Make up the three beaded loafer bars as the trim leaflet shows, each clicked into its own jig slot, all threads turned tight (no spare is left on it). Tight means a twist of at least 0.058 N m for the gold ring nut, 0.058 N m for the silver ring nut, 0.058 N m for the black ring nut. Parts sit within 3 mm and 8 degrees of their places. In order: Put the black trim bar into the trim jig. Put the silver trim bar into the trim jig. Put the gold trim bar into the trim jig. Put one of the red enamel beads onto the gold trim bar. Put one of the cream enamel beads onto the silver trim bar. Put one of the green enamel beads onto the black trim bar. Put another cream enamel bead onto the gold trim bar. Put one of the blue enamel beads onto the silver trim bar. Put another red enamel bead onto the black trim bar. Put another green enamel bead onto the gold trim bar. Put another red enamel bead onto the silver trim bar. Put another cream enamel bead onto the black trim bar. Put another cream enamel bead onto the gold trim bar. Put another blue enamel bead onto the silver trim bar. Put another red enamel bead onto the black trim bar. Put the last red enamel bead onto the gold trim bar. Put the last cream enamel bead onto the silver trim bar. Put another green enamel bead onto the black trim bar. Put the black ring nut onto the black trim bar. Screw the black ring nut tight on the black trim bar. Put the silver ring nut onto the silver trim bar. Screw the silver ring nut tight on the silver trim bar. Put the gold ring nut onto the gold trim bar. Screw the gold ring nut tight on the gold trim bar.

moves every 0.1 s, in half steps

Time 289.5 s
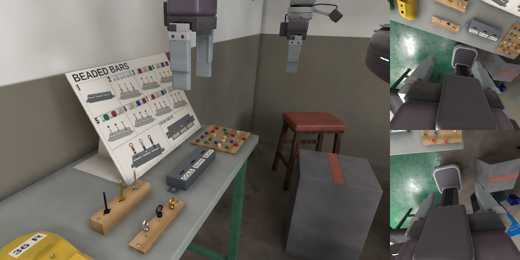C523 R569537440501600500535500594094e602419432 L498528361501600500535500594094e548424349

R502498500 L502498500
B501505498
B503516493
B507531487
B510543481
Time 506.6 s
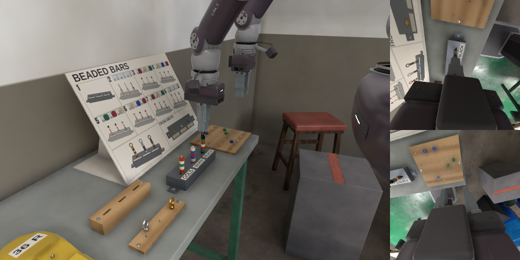C523 R537562458500600500546500589040e573452428 L504575414499600500588501452000e534472369

L503514495
R499500498
L501502496
L503488495
L503484495
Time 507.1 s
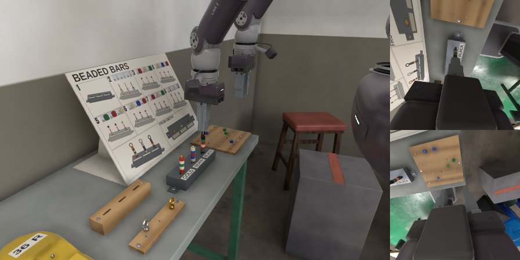C523 R537562458500600500546500589040e572452428 L504574414499600500588501452000e534472369

hold
hold
hold
L498492492502486499520
L492488482502472499500
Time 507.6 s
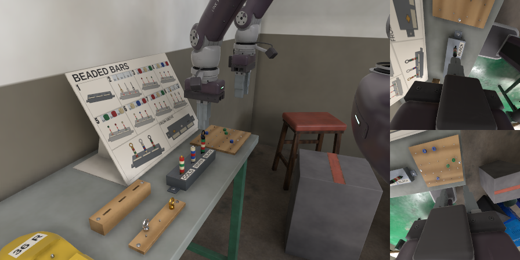C523 R537562458500600500546500589040e573452428 L504572413500600500591501459015e534470368

L488488468500462500500
L484492457500456500500
L479492448500450500500
L477494440499444498500
L476498436499440498500
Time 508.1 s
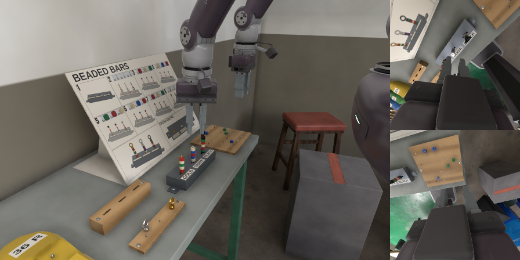C523 R537562458500600500546500589040e573452428 L499571400500600500600500505020e531465362

L475500435500436500500
L473498435500430500500
L476498436500428500500
L476498436500426500500
L475498435500424500500
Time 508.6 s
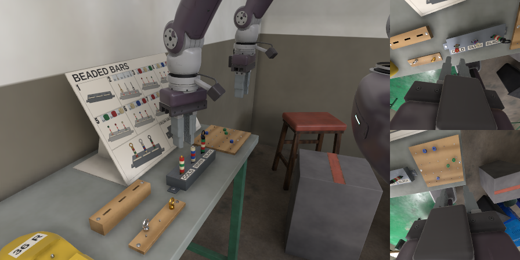C523 R537562458500600500546500589040e573452428 L492571383500600501574500567020e527460353

L475498435499422498500
L476500436499424498500
L474502437500422500500
L476504438500424500500
L476506438500424500500
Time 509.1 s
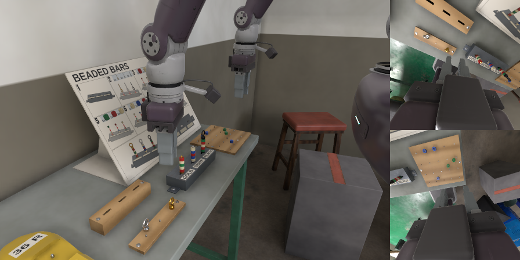C523 R537562458500600500546500589040e573452428 L485572365500600501509499600020e522459343

L476510438500426500500
L476514438500428500500
L477520440500430500500
L478528444498434501500
L480534450498438501500
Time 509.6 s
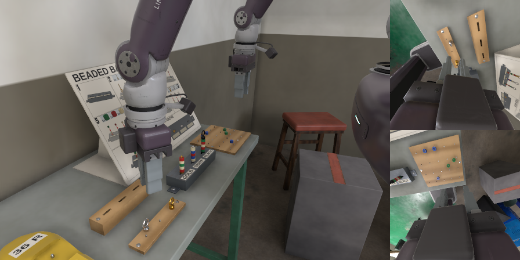C523 R537562458500600500546500589040e573452428 L478578349500600500444500583020e515461335

L486542462500442500500
L490544476501448502500
L496536487501456502500
L501526496500462500500
L502516499500472500500
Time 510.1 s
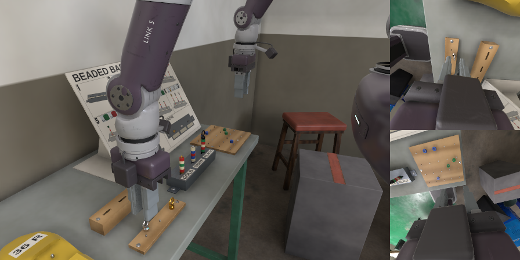C523 R537562458500600500546500589040e573452428 L476588345500600501414500551020e510469333

L502508499501482502500
hold
hold
L500498500500500500500
hold
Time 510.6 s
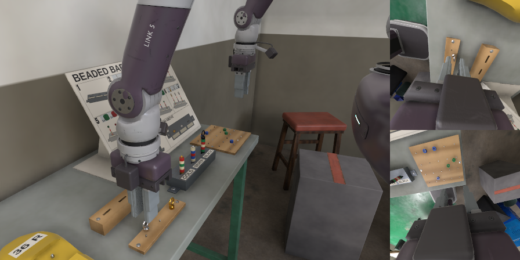C523 R537562458500600500546500589040e573452428 L476588345500600501411500546020e510470333

L502498499
hold
hold
L502498499
L503498501
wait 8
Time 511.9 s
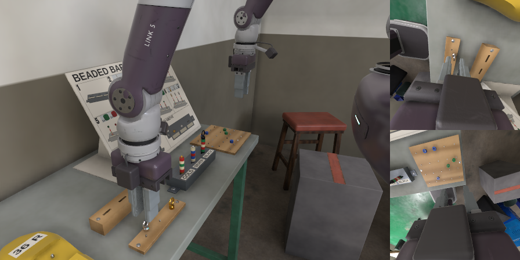C523 R537562458500600500546500589040e573452428 L476588345500600501411500546020e510470333

L501508496
L502518493498502501500
L501522496
L501522497
L502516499
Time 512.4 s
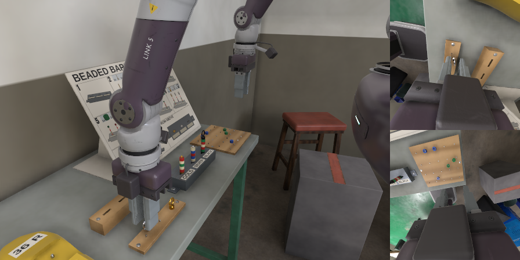C523 R537562458500600500546500589040e573452428 L476593344500600500412500547020e508474333

L502506499
hold
hold
L502498499500500500480
hold
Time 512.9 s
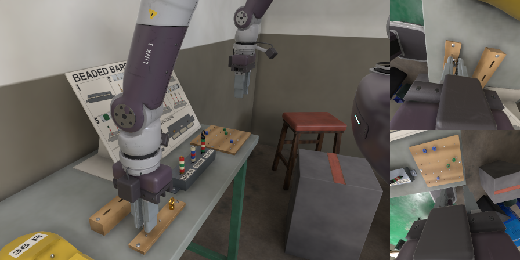C523 R537562458500600500546500589040e573452428 L477594344500600500412500547003e508475333

hold
hold
hold
L501488497
L501476497
